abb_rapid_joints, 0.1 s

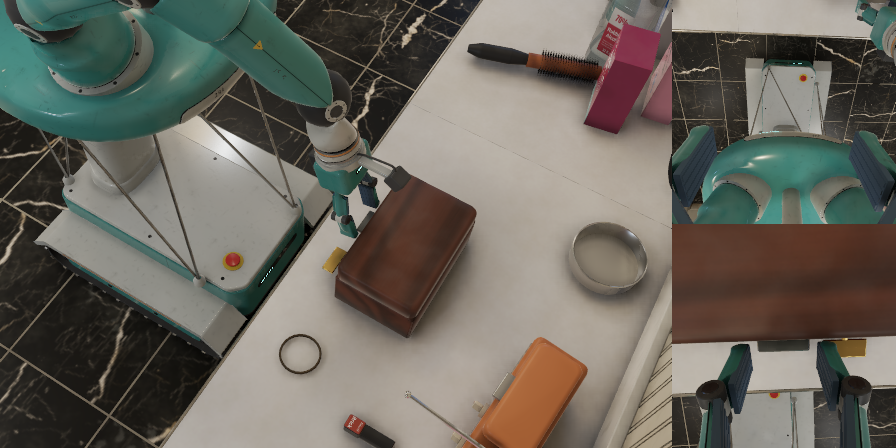R joints -7 42 111 -63 24 63, 536 -143 88, 29 0 -96, -1 -100 0, 50. L joints -35 25 79 -16 88 37, 438 35 401, 0 0 -100, 0 -100 0, 96. Torso joints 507. Camera 795 -694 1091, -24 44 -86, 86 52 3
T_ROB_R: MoveAbsJ [-7.5,42.1,111.0,-62.6,24.4,62.5], vmax, fine, tool0;
T_ROB_R: g_MoveTo 50.0;
T_ROB_L: MoveAbsJ [-35.1,25.4,78.6,-16.3,87.9,37.4], vmax, fine, tool0;
T_ROB_L: g_MoveTo 96.0;
Set_torso [507.1];

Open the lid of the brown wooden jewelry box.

T_ROB_R: MoveAbsJ [-7.4,42.5,110.9,-63.5,24.1,63.4], vmax, fine, tool0;
